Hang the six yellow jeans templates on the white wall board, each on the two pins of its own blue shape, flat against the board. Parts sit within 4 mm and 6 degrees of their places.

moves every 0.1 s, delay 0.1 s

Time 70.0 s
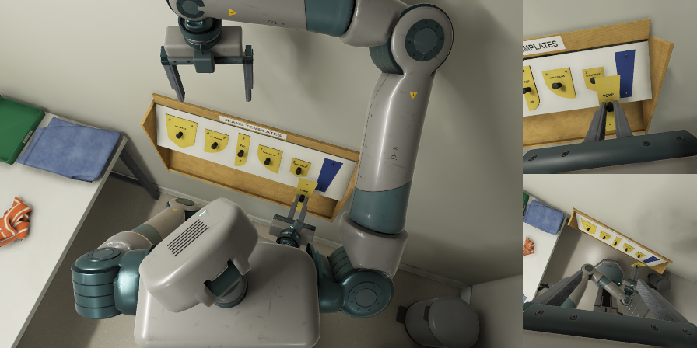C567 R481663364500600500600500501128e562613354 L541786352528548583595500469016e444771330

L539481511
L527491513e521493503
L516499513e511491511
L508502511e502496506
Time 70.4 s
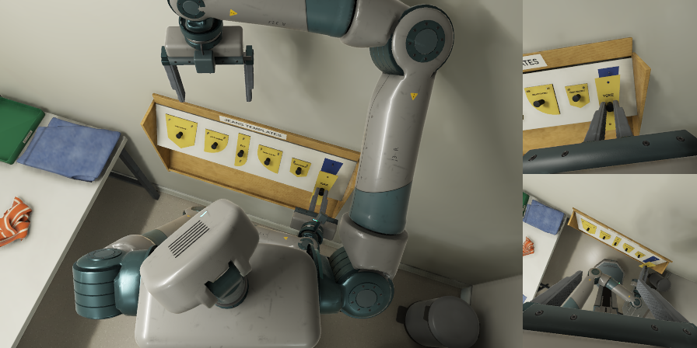C567 R481663364500600500600500501128e562613354 L554781355527548584595500469016e457771324

L503502507e498501498
L501501503e497502496
L500501501e498501498
hold
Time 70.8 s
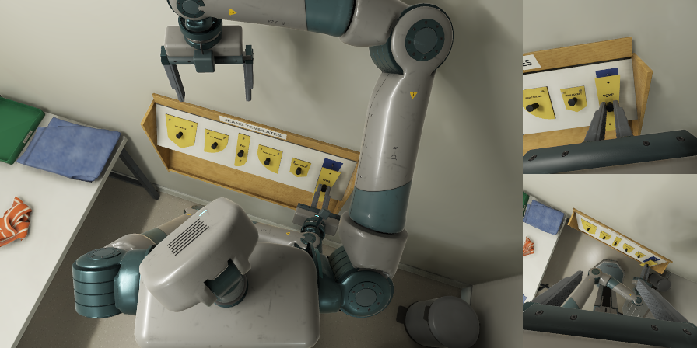C567 R481663364500600500600500501128e562613354 L556782358528548583595500468016e458771324

hold
hold
hold
hold
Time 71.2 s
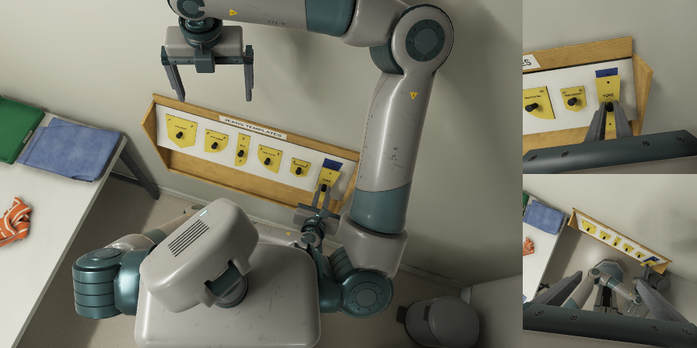C567 R481664364500600500600500501128e563613354 L556782359528547583595500468016e458771324

hold
hold
L498499498
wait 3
L500495502
